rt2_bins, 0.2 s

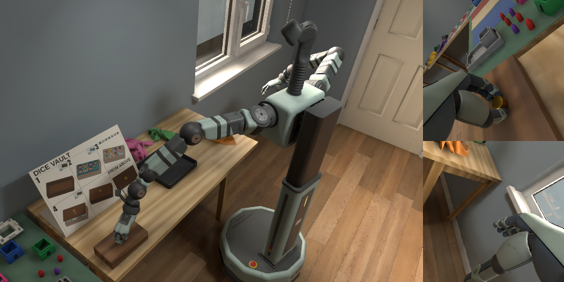R 438 -406 118, 0 2 -100, 73 68 2, 81, tips 13 -10 103, 18 89 104, 3 90 105, -11 90 102. L 138 839 61, 5 3 -100, 46 -89 0, 14, tips 13 -26 104, 20 -54 105, 5 -52 104, -9 -36 47. Base. Camera -636 1194 1194, 55 -56 -62, -67 -74 8

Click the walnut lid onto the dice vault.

0 128 128 128 128 128 128 0 128 128 128 128 128 128 128 128 128 128 128 128 128 128 125 128 128 128 253 128 128 128 128 128 128 128 128 128 128 128 128 128 128 128
